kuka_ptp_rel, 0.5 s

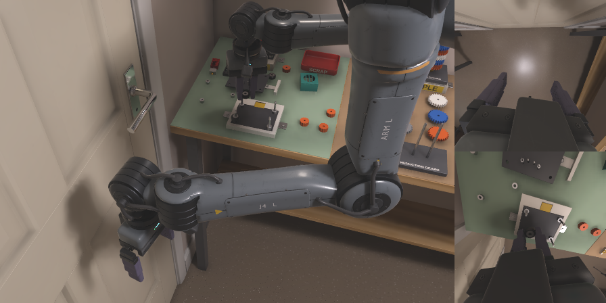R joints -3 3 -27 97 26 -93 53, 380 -121 87, -1 0 -100, -80 -61 0, 22. L joints -10 -6 31 101 -27 -90 -4, 330 380 70, 0 0 -100, 0 -100 0, 94. Torso joints 786. Base. Camera -23 729 852, 33 -61 -72, -88 -47 0

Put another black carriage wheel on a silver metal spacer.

R: PTP_REL {A1 0.68, A2 -1.80, A3 5.61, A4 -2.93, A5 -4.94, A6 1.77, A7 -8.26}
R: GRIP(12.0)
